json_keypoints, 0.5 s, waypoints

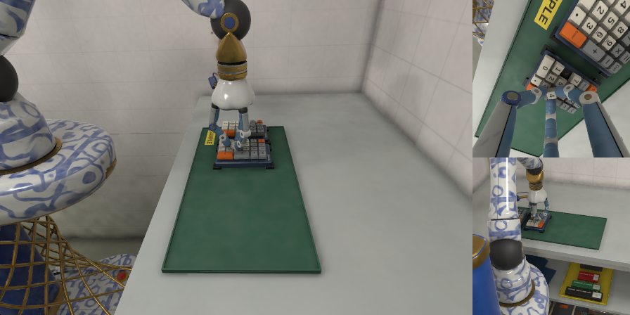R 526 59 61, -1 -1 -100, 100 5 -1, 15, tips 0 -16 147, 13 7 146, -13 7 147. Base. Camera 554 -497 372, -4 84 -54, 100 3 -3
{"arm": {"points": [526.7, 60.3, 180.7, 508.6, 58.4, 60.9, 543.2, 60.1, 60.6], "thumb": [0.0, -15.9, 146.6], "index": [13.1, 7.4, 146.3], "middle": [-13.3, 7.1, 146.5]}, "base": [0.0, 0.0, 0.000]}

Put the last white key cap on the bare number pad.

{"arm": {"points": [530.7, 95.0, 181.0, 522.7, 100.2, 61.0, 538.1, 87.4, 61.1], "thumb": [0.0, -12.6, 145.2], "index": [9.7, 5.4, 144.6], "middle": [-9.9, 4.6, 144.6]}}
